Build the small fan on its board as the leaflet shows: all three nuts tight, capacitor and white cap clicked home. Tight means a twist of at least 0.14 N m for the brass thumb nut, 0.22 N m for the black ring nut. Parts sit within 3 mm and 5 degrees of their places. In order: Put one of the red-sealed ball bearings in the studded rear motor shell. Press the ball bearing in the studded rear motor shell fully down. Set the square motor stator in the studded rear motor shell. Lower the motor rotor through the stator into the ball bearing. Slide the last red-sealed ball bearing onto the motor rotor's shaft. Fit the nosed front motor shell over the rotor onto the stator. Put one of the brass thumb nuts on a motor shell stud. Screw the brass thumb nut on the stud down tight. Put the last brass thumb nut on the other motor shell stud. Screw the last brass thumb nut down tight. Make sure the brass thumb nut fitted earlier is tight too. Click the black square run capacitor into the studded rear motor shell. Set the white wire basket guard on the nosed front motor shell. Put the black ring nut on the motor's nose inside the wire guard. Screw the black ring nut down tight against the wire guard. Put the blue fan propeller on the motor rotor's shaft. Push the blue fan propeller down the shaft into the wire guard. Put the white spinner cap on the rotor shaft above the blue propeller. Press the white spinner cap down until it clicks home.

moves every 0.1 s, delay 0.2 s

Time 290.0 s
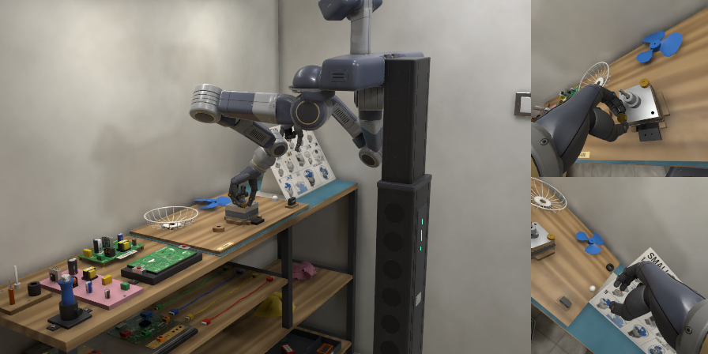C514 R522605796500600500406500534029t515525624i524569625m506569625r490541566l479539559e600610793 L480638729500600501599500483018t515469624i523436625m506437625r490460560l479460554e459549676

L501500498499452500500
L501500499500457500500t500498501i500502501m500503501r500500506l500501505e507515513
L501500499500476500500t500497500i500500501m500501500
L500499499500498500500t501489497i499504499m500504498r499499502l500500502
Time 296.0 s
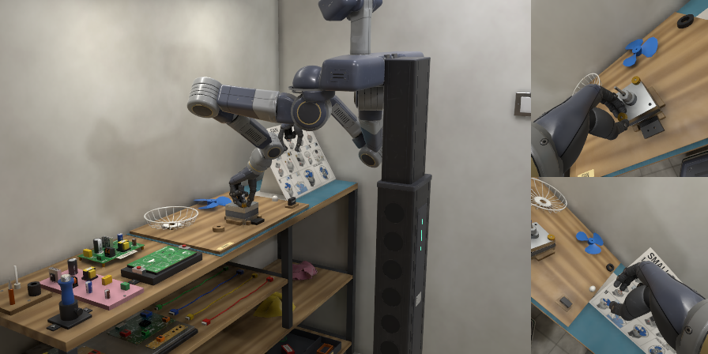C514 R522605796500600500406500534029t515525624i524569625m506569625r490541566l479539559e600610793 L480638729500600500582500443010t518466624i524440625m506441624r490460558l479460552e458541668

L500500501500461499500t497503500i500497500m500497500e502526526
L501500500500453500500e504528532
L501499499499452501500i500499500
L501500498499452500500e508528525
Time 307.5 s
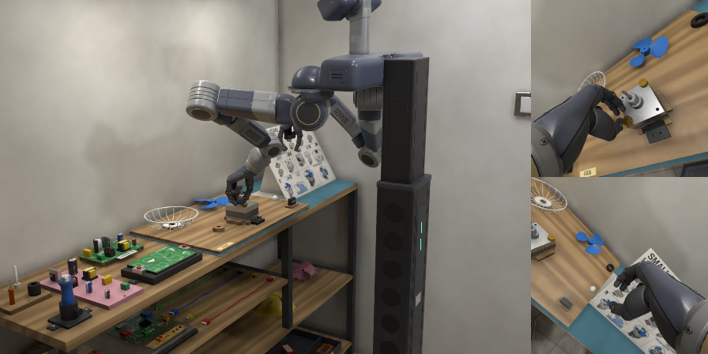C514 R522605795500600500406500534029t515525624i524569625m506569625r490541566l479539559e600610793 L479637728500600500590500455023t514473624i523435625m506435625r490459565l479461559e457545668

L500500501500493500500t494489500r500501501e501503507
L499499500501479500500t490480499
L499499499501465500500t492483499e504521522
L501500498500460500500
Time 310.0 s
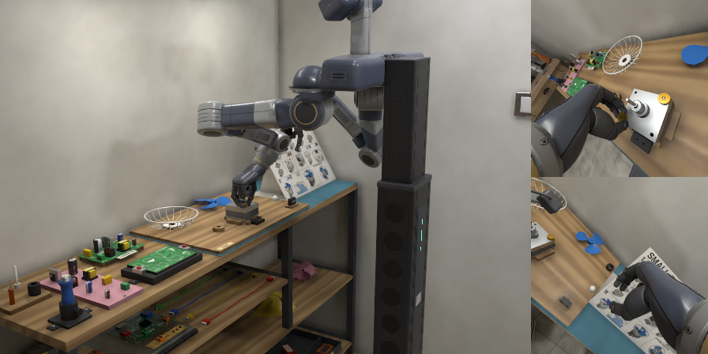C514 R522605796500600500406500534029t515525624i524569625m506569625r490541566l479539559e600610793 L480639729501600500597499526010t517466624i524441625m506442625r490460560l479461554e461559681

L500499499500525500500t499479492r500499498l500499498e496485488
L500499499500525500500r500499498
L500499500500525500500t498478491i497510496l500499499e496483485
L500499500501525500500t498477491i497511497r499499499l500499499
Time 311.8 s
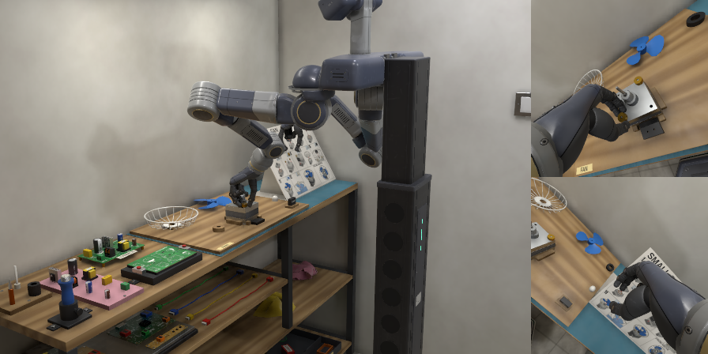C514 R522605796500600500406500534029t515525624i524569625m506569625r490541566l479539559e600610792 L480638729501600500590499456018t518470624i524437625m507438625r490457556l478458551e458546670

L500499499500498500500
L500499499500494500500
L500499499500480501500t499500500m500499501r500501502l500501501e502514514
L500500499500466501500t498500500i500499500m500498501r500502506l501502505e504522523
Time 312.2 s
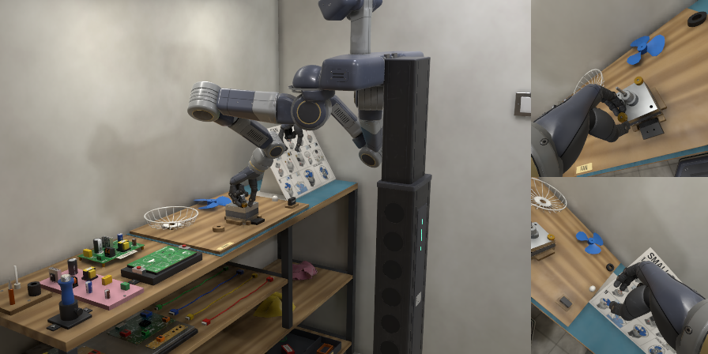C514 R522605796500600500406500534029t515525624i524569625m506569625r490541566l479539559e600610792 L480638729501600500591499459020t518471624i524436625m507437624r490457556l478458551e458546670

L501500500500460500500r500501504l500501504
L501499500500459500500t498500500r500502504l500501503e506524520
L501500499500460500500r500501505l500500502
L501500499500463500500i499500500e508519516
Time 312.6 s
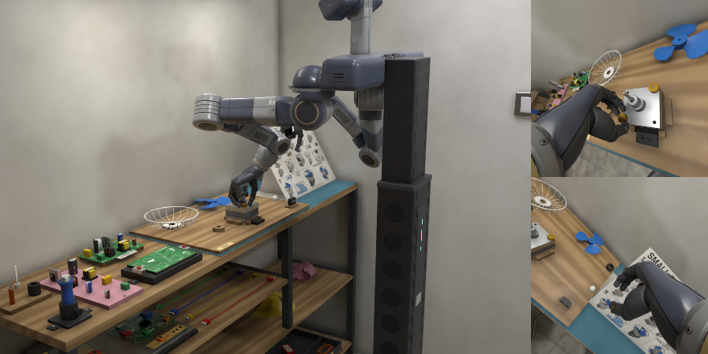C514 R522605796500600500406500534029t515525624i524569625m506569625r490541566l479539559e600610793 L480638729501600500599499517021t516471624i524435625m507435625r490459561l478460555e460557680

L501500498500477500500l501500502
Lr500500502
L500500499500499500500l500500502
Lt500497500i500504500m500505500l500501502
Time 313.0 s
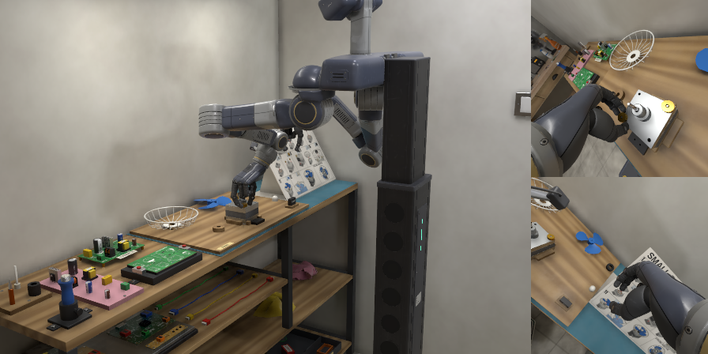C514 R522605796500600500406500534029t515525624i524569625m506569625r490541566l479539559e600610793 L480638729501600500586499550021t515471624i523435625m507435625r490460565l479460557e462562684

Lt500496500
L500500499t500496500i500505500m500506500
Lt500499500i500504500m500501499
Lt501486496i499506498m499507497r500499498l501499499
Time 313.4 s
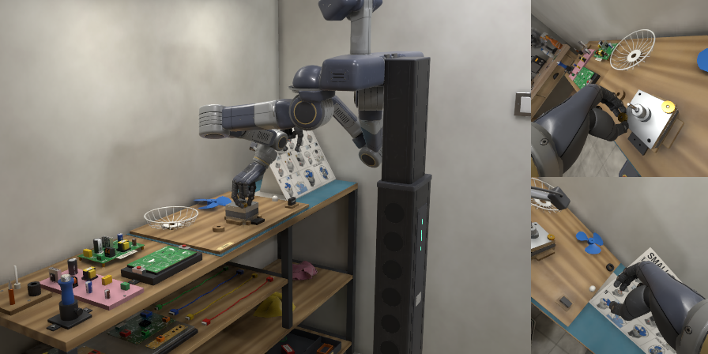C514 R522605796500600500406500534029t515525624i524569625m506569625r490541566l479539559e600610793 L480638729501600500586499551015t515469624i524439625m507439626r490460566l478461560e462563684

Lt503471488i498513495m499514493r500500497l501500497
L501500499500502500500t504466484i497515493m499516492r500500497l501500497
L501499499500511500500t504474489i498512495m499512494r500500497l501500497
L500499499500521500500t504474489i498513495m499512494r500500497
L499499499500525500500r500500497l500500498e496486492
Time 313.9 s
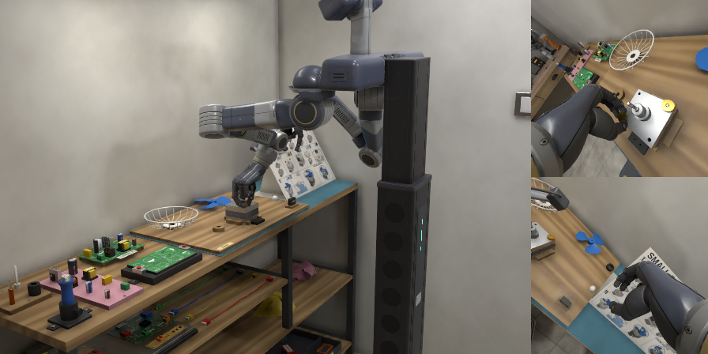C514 R522605796500600500406500534029t515525624i524569625m506569625r490541566l479539559e600610793 L480639729501600500588499547010t515466623i523440625m506441625r490460563l479461557e462563684

L500499499500525500500t501474488i497514494r500500497l500500498
L500499500501525500500t500471487i497516494m500512494l500500498
L500499500501525500500t498475489i497514495m500510495r500499497l500499498e495483487
L500499500500525500500t497474488i498515494l500499498
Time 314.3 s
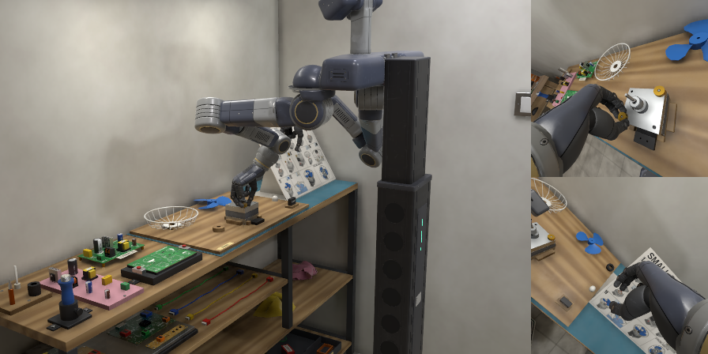C514 R522605796500600500406500534029t515525624i524569625m506569625r490541566l479539559e600610792 L480639728501600500599499512010t519465623i524439625m506442624r490460560l479461554e460557680

L501499500500526500500t496472487i497515494m499511495
L501499500501526500500t495470485i497517493m499511494r499499499l500499499e498483485
L501499500501524500500t493471486
L501499500500515500500m501509495r500499499l500499499
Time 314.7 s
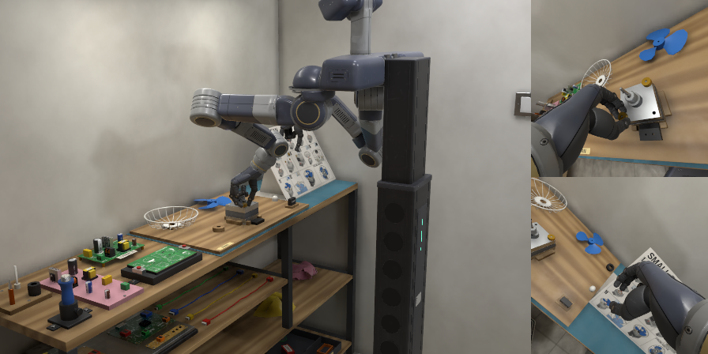C514 R522605796500600500406500534029t515525624i524569625m506569625r490541566l479539559e600610793 L480639728500600500595500468007t523464623i524440625m505445624r490459557l479460552e458549672

Lt490473487r500499499
Lt489473487m501508496
Lt488474487i497517493m500508496r500498499
Lt495481492i498512495m500506497r500499500
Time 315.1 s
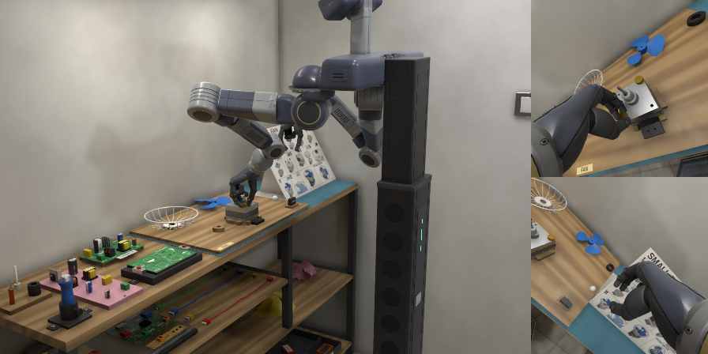C514 R522605796500600500406500534029t515525624i524569625m506569625r490541566l479539559e600610792 L480639728500600500590500456007t524464623i524439625m506445624r490458556l478459551e457546669

Lt496493498i499504499m500502499
Lt500501500i500499500m500499500r500501500
Lt500502500i500498500m500498500r500501500
Lt499503500i500497500m500496500
Lt499503500i500497500
Lm501497500
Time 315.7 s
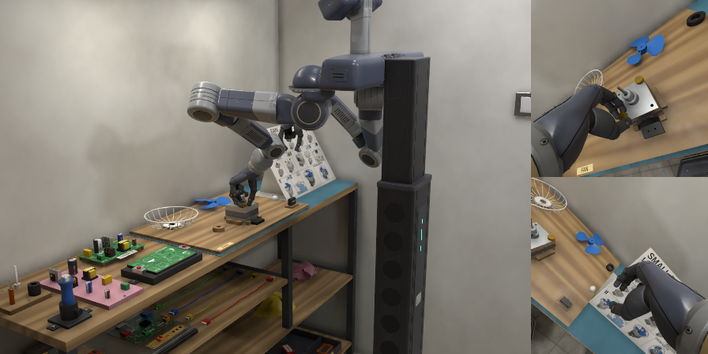C514 R522605796500600500406500534029t515525624i524569625m506569625r490541566l479539559e600610792 L480639728500600500590500456010t525466623i524437625m505444624r490458556l478459551e457546669

Li500501500m501499500
Li500501500
L501499499500498500500
L501499499500493500500m500500499
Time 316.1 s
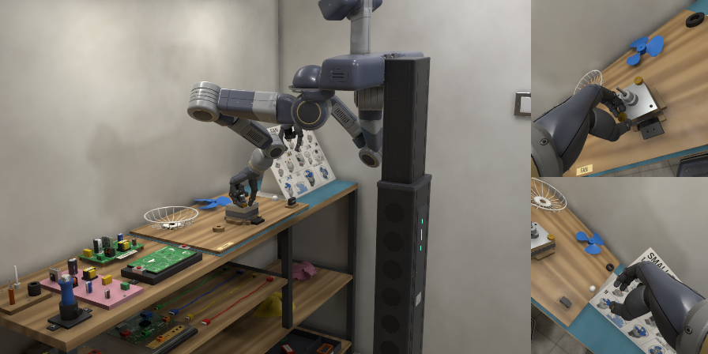C514 R522605796500600500406500534029t515525624i524569625m506569625r490541566l479539559e600610792 L480638729500600500590500456016t524469623i524435625m506440624r490458556l478459551e458546670

L501499500500480500500e502513514
L500499500500466500500e504521522
L501500500500460500500m499501500
L501500499500459500500e507523522
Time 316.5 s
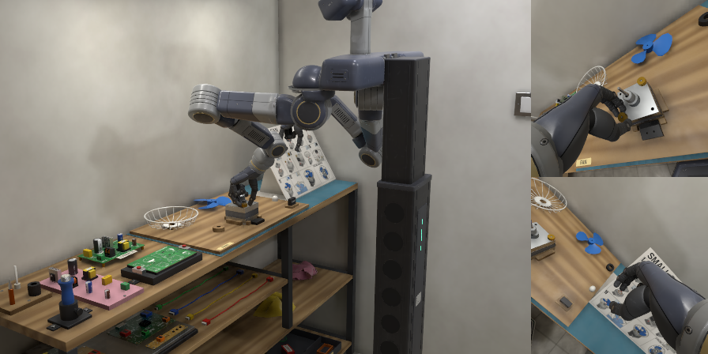C514 R522605796500600500406500534029t515525624i524569625m506569625r490541566l479539559e600610793 L480638729500600500595500470016t524469623i524436625m506439624r490458556l478459551e458549672

L501500498500459500500
L501500499499463500500m500502500
L501501499499477500500
hold
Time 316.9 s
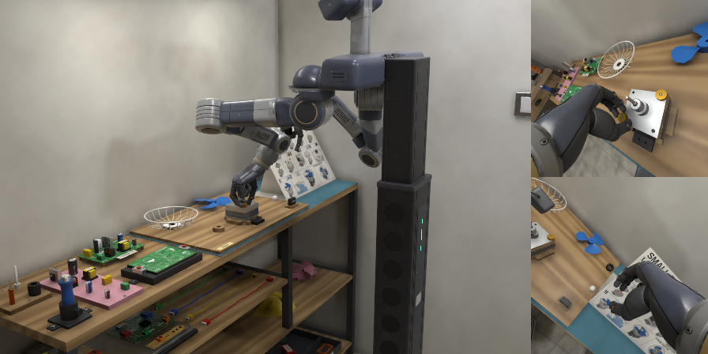C514 R522605796500600500406500534029t515525624i524569625m506569625r490541566l479539559e600610792 L480638729501600500592499538016t524469623i524436625m505439624r490458556l478459551e461562683

hold
Lt491500501i499504500m501498501r500502510l501502509
Lt491499501i499505500m501497501
Lt493498501i500505500
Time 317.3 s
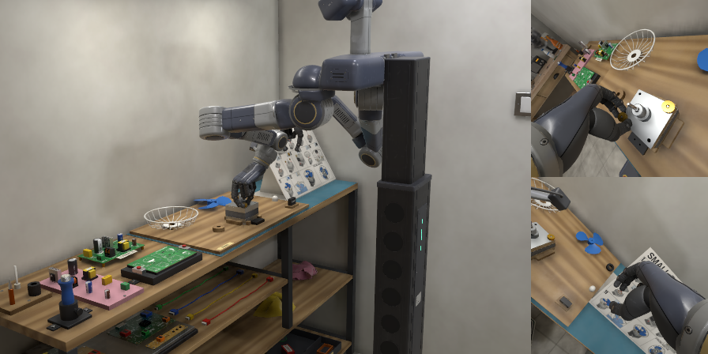C514 R522605796500600500406500534029t515525624i524569625m506569625r490541566l479539559e600610792 L480638729501600500586500551016t524469623i524436625m505440624r490458556l478459551e462564684

Lt498497501i500499500
Lt500493498i499504499m500504499
Lt502478491i498512495m500511495r500500498l500500498
Lt504466483i497520492m499517492r500500497
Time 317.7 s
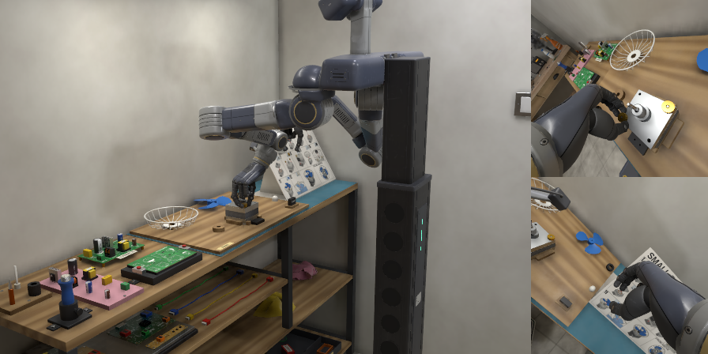C514 R522605796500600500406500534029t515525624i524569625m506569625r490541566l479539559e600610792 L480638729500600500586500550015t516468625i524439626m506437625r490460566l479461560e462564683

Lt504464480i496521491m499517491r500500497l500500497
L500499498500502500500t503467484i496518493m500516493r500500497
L500499497500511500500t504465481i496520491m500517491r500500497l501499498e498491498
L500499497501520500500r500500497l501499498
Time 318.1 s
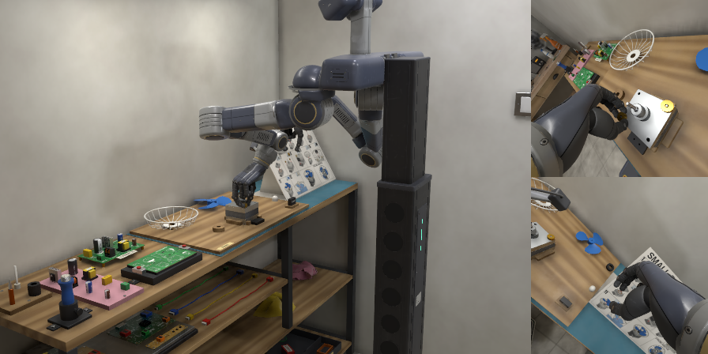C514 R522605796500600500406500534029t515525624i524569625m506569625r490541566l479539559e600610792 L480639729501600500587500550009t517464623i523440625m505441624r490460563l479460557e462564684

L500499498500524500500t502471486i497517493m500513494r500500497l500499498
L500499498500525500500t500476489i497515494m503509496l500500498e495484490
L500499498501526500500t499473487i496517493m503510495r500499497l500500498
L500499499501526500500l500500498
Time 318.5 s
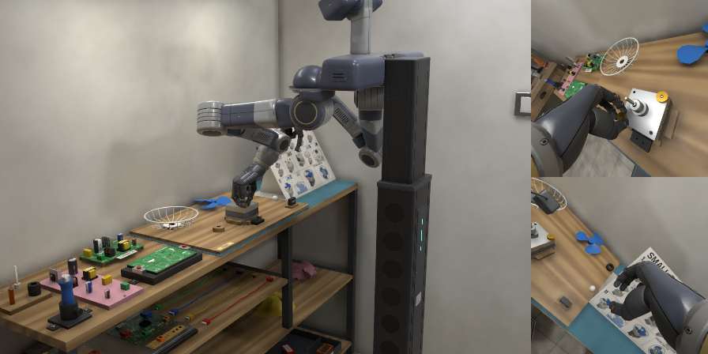C514 R522605796500600500406500534029t515525624i524569625m506569625r490541566l479539559e600610793 L480639729501600499598499522007t520463623i525441625m503443624r490460559l479459554e460557680

L500499500500525500500t496473487m501510495l500499498
L500499501500525500500t495474488i495516494m501508496r499499499e496484485
L500499501500526500500t494475489i496516494m501507496l500499499
L501499501500524500500t493476490r499498499e498482486
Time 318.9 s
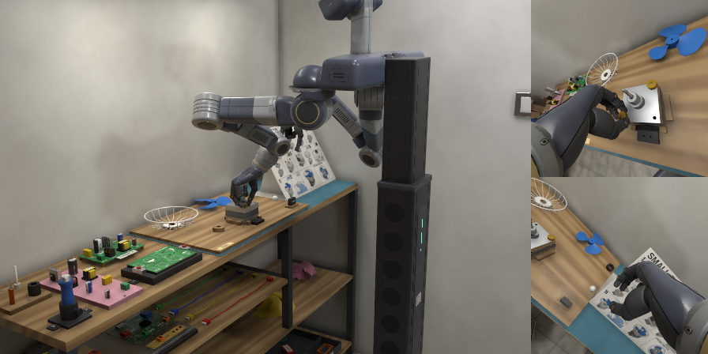C514 R522605796500600500406500534029t515525624i524569625m506569625r490541566l479539559e600610792 L480639728500600500599500488007t522464623i525440625m505444623r491459557l479459552e458553675

L501499500501515500500t491477490m500506497
Lt489478490i497514495
Lt488480491m501505497
Lt487480491i497515494
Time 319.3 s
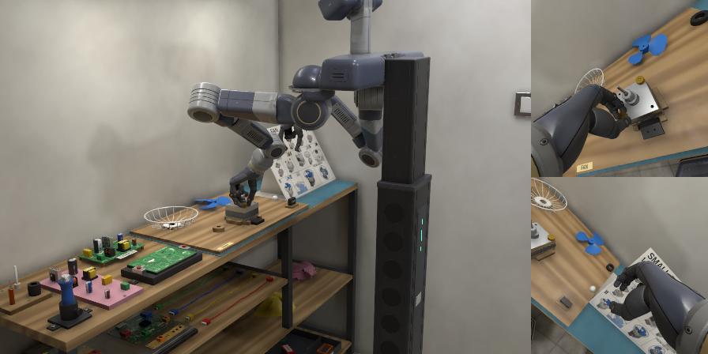C514 R522605796500600500406500534029t515525624i524569625m506569625r490541566l479539559e600610792 L480639728500600500590500457006t525463623i524440625m505444624r490458556l478458551e457547669

Lt494486495i498512496m500504498
Lt496495498i499504499m500502499
Lt500501500i500499500m499499500
Lt500502500i500498500m500498500
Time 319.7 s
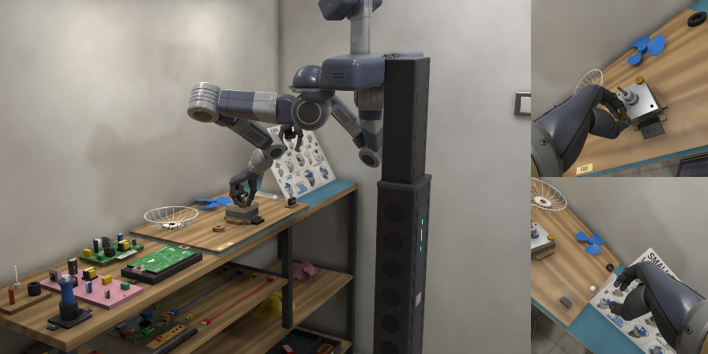C514 R522605796500600500406500534029t515525624i524569625m506569625r490541566l479539559e600610792 L480639728500600500590500457007t524464623i524440625m505444624r490457556l478458551e457546669

L502500501t499502500i500497500m500496500
Lt499503500i500496500m500495500
Lt495507501i500493500m501491501r500500503l501502502
Lt493507501i500493500m501491501r500501504l500501503
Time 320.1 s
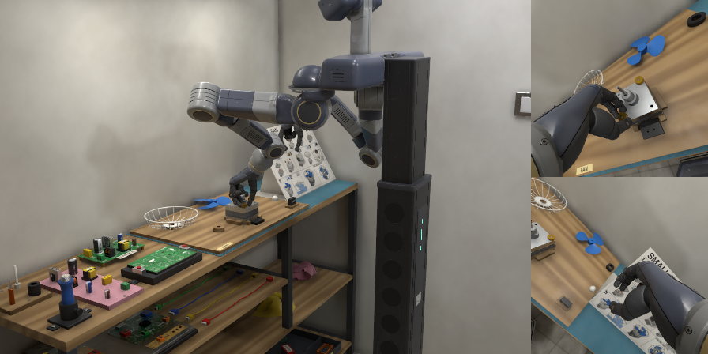C514 R522605796500600500406500534029t515525624i524569625m506569625r490541566l479539559e600610792 L480639728500600500590500457012t525466623i524437625m504441624r490457556l478458551e457546669

Lt493505501i499494500m502494501r500502507l501502506
Lm501498501r500501504l500501504
L500498498t497501500r500499503l500500502
L500492499t498501500m500501500r500500502l500500502
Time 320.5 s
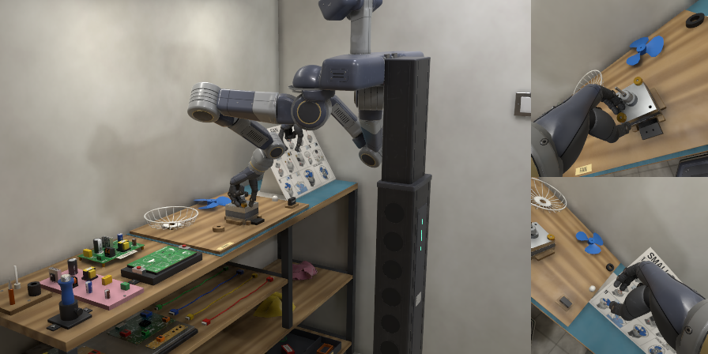C514 R522605796500600500406500534029t515525624i524569625m506569625r490541566l479539559e600610792 L480639729500600500590500456027t518473624i524430625m506431625r490459560l478460555e457547670

L500486499i501503500r500500502l501501502
L501484499l501501502
L501484499r500501501e501485497
L500490499i500501500r500501501e501489498
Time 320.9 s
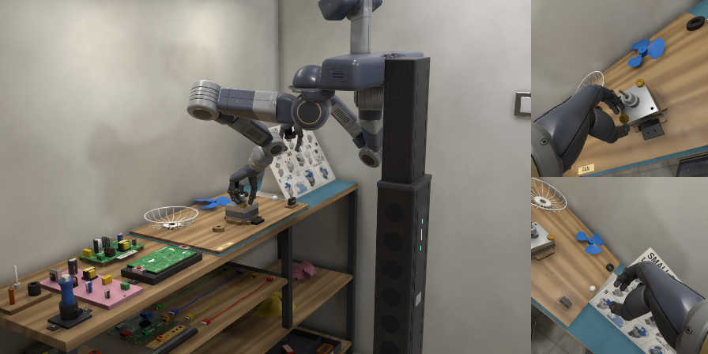C514 R522605796500600500406500534029t515525624i524569625m506569625r490541566l479539559e600610792 L480635729500600500590500457029t515474624i523429625m506432625r490459564l478461558e457544668

hold
Lr500500501
hold
hold
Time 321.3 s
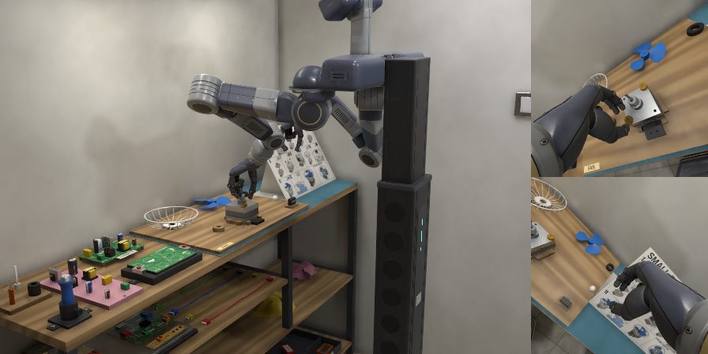C514 R522605796500600500406500534029t515525624i524569625m506569625r490541566l479539559e600610793 L480631729500600500590500457028t515474624i524432625m506432625r490460566l479461559e458541668

hold
hold
L501500498
hold
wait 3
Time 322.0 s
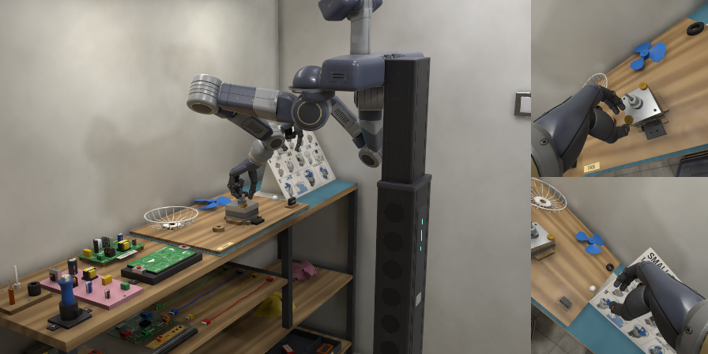C514 R522605796500600500406500534029t515525624i524569625m506569625r490541566l479539559e600610793 L480631728500600500590500457028t515474624i524432625m506432625r490460566l479461559e458541667

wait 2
Le498507495
Le496524486
Le496535481
Le498537480
Le501537482
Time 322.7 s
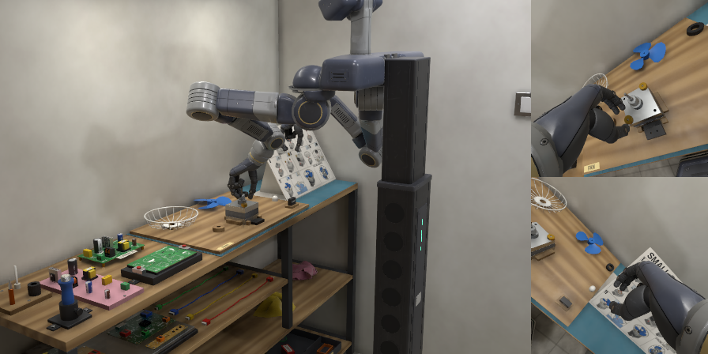C514 R522605796500600500406500534029t515525624i524569625m506569625r490541566l479539559e600610793 L480631728500600500590500457028t515474624i524432625m506432625r490460566l479461559e457545665

Le503537482
Le506538483
Le509539485
Le511538487
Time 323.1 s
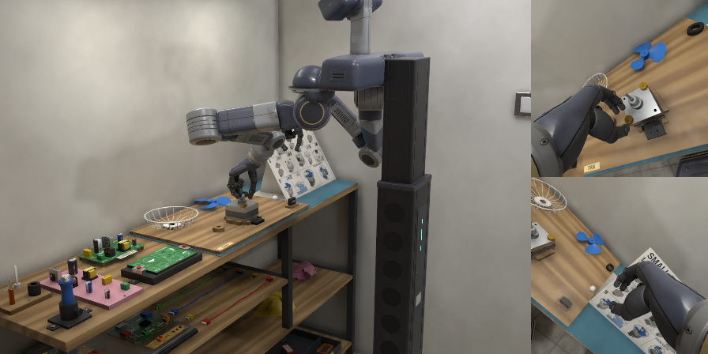C514 R522605796500600500406500534029t515525624i524569625m506569625r490541566l479539559e600610793 L480631728500600500590500457028t515474624i524432625m506432625r490460566l479461559e457562656

L501497499500501500500t500501500i500499500m500499500e511532488
L501488499500504500500e506513491
L501477500500508500500e498492492
L500464500500512500500e493477490
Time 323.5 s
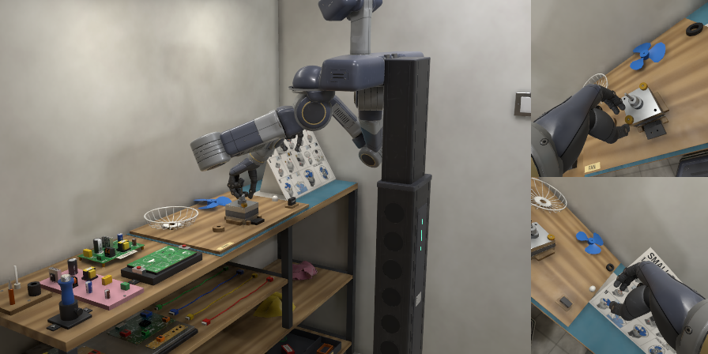C514 R522605796500600500406500534029t515525624i524569625m506569625r490541566l479539559e600610793 L480630728501600500589499455029t515475624i524431625m506431625r490460566l479461559e462578650

L500454499500515500500
L501450499500517500500
L500450499500518500500
L495454499500519500500e500475480
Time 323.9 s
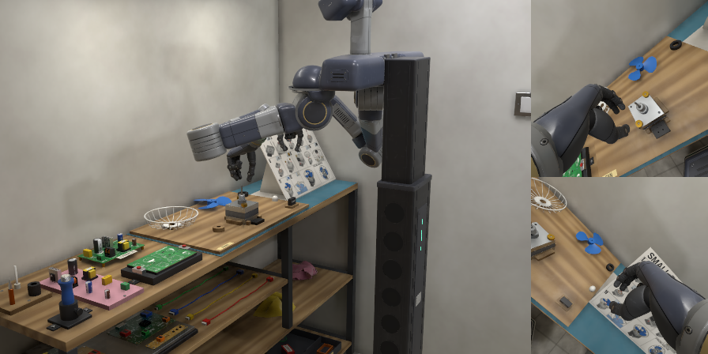C514 R522605796500600500406500534029t515525624i524569625m506569625r490541566l479539559e600610793 L480613728500600500579499439030t515475624i524431625m506431625r490460566l479461559e460570646

L487461499500519500500
L475472498500518500500
L465483496500518500500
L458493496501518500500
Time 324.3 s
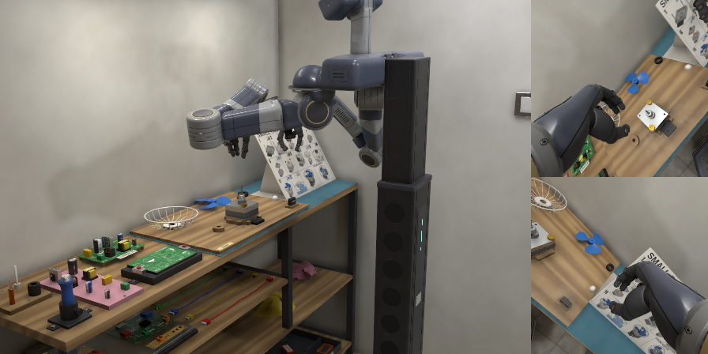C514 R522605796500600500406500534029t515525624i524569625m506569625r490541566l479539559e600610792 L474593728500600499556499417030t515475624i524431625m506431625r490460566l479461559e461560634

L457502498501518500500
L468511503500518500500
L483518508500519501500
L500527514500519501500e499515510
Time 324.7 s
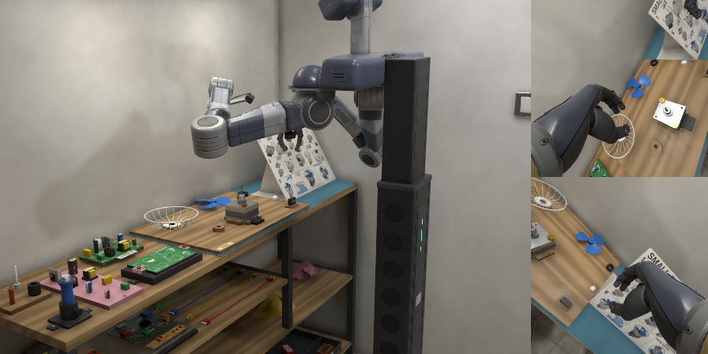C514 R522605796500600500406500534029t515525624i524569625m506569625r490541566l479539559e600610792 L456593728501600500531500405030t515475624i524431625m506431625r490460566l479461559e464565628

L514534518500518501500e499518514
L522537521500518501500e499520519
L525539522500518500500e499519522
L525539523500517500500
